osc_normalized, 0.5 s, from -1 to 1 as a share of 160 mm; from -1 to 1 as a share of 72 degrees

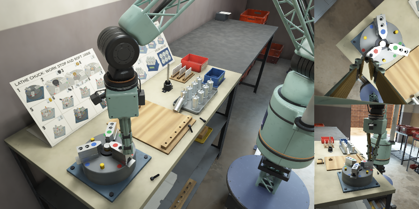R 467 749 155, 0 0 -100, 67 -74 0, 18. Base. Camera 94 1133 701, 45 -67 -58, -83 -56 1

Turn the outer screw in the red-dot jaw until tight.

[0.000, 0.000, -0.025, 0.000, 0.000, 0.000, 1.00, 0.000, 0.000, 0.000]
